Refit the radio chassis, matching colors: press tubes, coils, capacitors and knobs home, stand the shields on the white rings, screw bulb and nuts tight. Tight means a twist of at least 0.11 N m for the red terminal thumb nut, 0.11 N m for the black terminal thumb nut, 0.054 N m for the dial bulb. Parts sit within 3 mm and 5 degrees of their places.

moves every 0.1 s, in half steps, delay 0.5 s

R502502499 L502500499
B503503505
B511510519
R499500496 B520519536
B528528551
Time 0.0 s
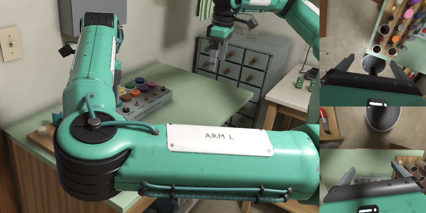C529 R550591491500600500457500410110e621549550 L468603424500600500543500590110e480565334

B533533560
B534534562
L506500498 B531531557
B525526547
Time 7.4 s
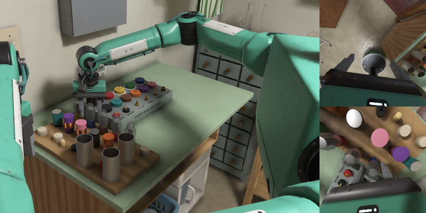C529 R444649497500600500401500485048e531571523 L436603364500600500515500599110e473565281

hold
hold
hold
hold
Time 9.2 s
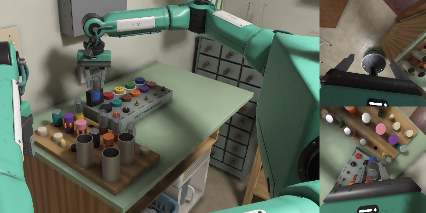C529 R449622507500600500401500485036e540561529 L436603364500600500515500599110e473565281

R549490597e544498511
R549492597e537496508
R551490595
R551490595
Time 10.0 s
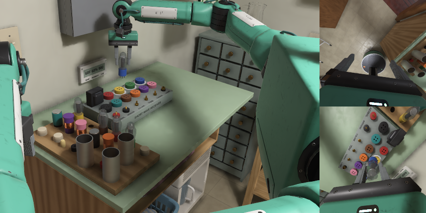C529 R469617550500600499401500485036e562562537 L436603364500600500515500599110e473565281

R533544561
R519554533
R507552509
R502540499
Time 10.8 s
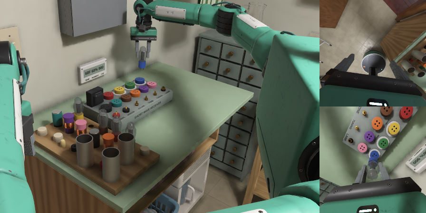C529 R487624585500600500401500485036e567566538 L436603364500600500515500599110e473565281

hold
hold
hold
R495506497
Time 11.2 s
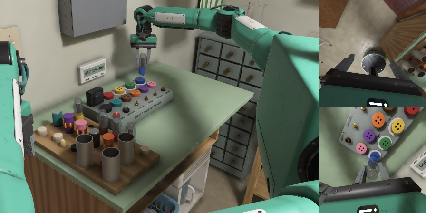C529 R487630585500600500401500485036e567567538 L436603364500600500515500599110e473565281

R489512496497500500500
R491512495
R496510495
hold
R503502498
R502500499
hold
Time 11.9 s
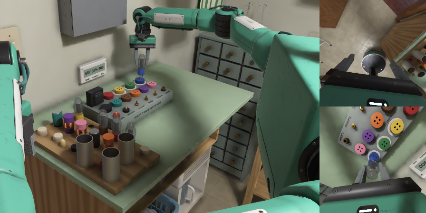C529 R485632585500600500401500485036e565568538 L436602364500600500515500599110e473565281

hold
hold
R502504499
R502508499501500502500e497494500 Le500500503
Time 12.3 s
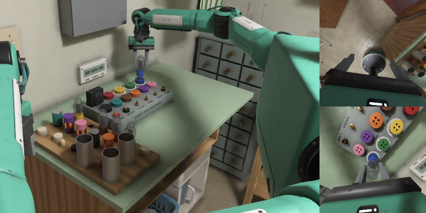C529 R485633584500600499401500485036e564568537 L436603364500600500515500599110e473565281

R502510499
R503508498
R503506498
hold
hold
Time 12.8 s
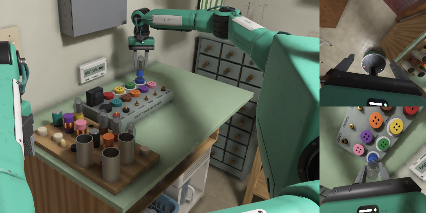C529 R485633585500600499401500485036e564568537 L436603364500600500515500599110e473565281

hold
R500506497
R500512497
R502514499
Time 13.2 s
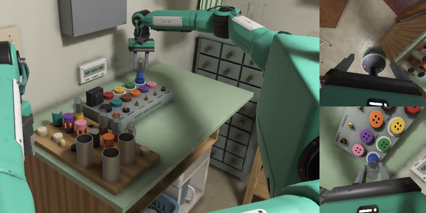C529 R485635585500600500401500485036e564568537 L436603364500600500515500599110e473565281

R502514499
R500516497
R502520499
R502520499
hold
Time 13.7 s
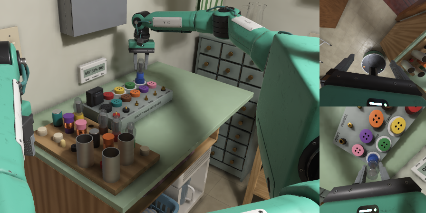C529 R485637585500600500401500485036e564568537 L436603364500600500515500599110e473565281

hold
R502510499
R500502497498500501510
R500500497
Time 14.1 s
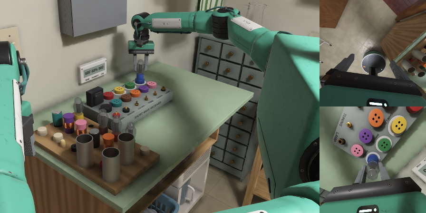C529 R484638585500600500401500485036e563569537 L436602364500600500515500599110e473565281

hold
hold
hold
hold
hold
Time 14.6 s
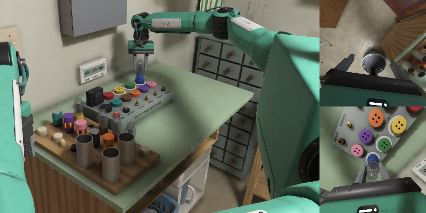C529 R484638585500600500401500485044e563569537 L436603364500600500515500599110e473565281

R502478499
R503452498
R498426491
R491414482
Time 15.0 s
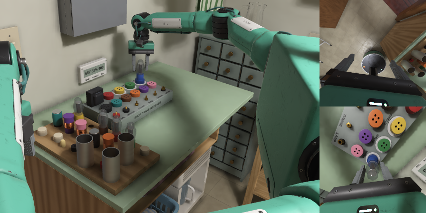C529 R484638584500600499401500485046e564569537 L436602364500600500515500599110e473565281

R472428456
R455454431502500499503
R443478415
R439494411e467490491
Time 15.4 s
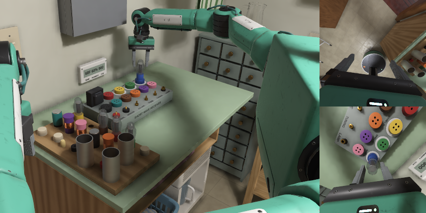C529 R484631584500600499401500485046e564567537 L436603364500600500515500599110e473565281

R442504411e466490489
R440506409e459492487
R442508411
R442508411
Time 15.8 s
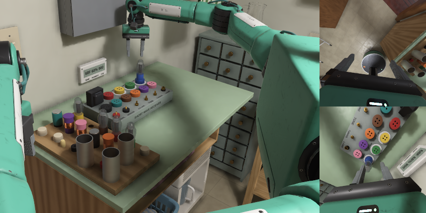C529 R477617574500600500401500485049e564564537 L436603364500600500515500599110e473565281

R440510409
R442510411
R442508411
R440508409
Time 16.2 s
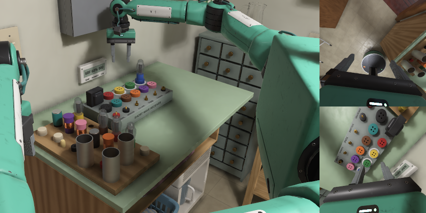C529 R464618554500600500401500485049e556562535 L436603364500600500515500599110e473565281

R442510411
R443514412e437498463
R448518422e442496462
R455524431e446506464
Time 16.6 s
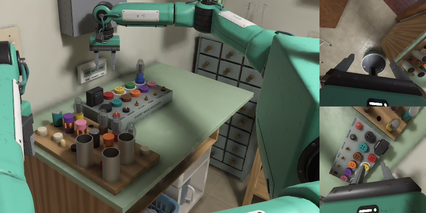C529 R450620535500600500401500485049e545562531 L436603364500600500515500599110e473565281

R469532451
R481538469
R493534485
R501524494
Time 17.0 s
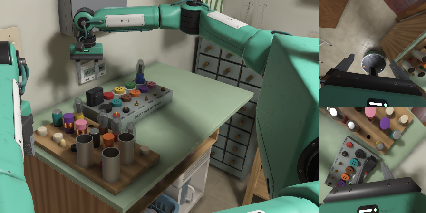C529 R437622516500600500401500485049e532562524 L436602364500600500515500599110e473565281

hold
R503504500
hold
hold
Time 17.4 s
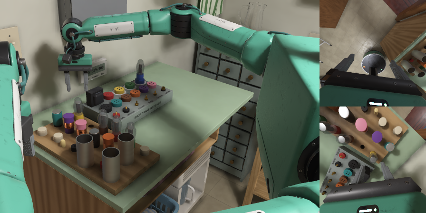C529 R431630507500600500401500485049e523564518 L436603364500600500515500599110e473565281

R503516498
R503534498
R503548498
R502554499
R502550499
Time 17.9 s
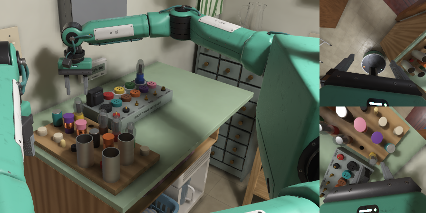C529 R431632507500600500401500485049e523565518 L436603364500600500515500599110e473565281

R503542500
R502528499
R503520498
hold
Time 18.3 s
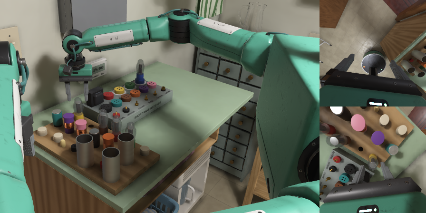C529 R431640506500600500401500485049e522568517 L436603364500600500515500599110e473565281

hold
R502500499
hold
R502500499500498500460
